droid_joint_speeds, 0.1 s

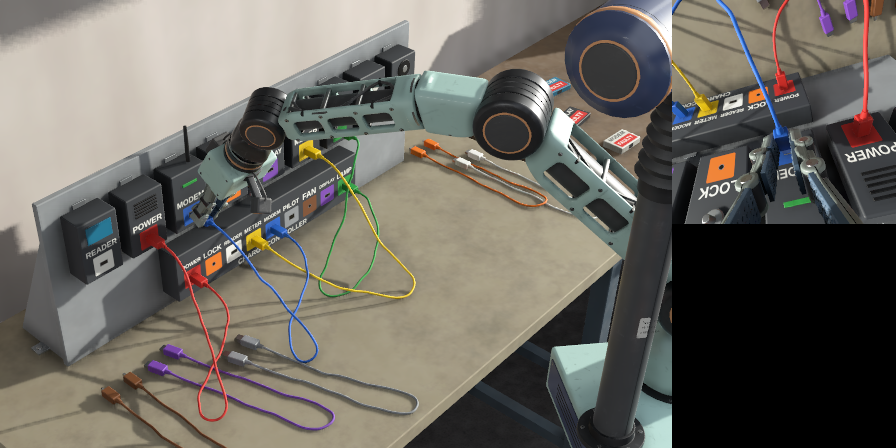R joints -70 43 -7 64 -13 43 34, 393 658 220, 43 35 -83, -64 77 0, 15. Torso joints 369. Base. Camera -1042 617 1209, 81 -10 -58, -12 -99 0

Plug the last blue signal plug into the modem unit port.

[-0.18, -0.34, -0.04, 0.50, 0.01, 0.22, 0.19, 1.00, 0.000, 0.000, 0.000, 0.00]
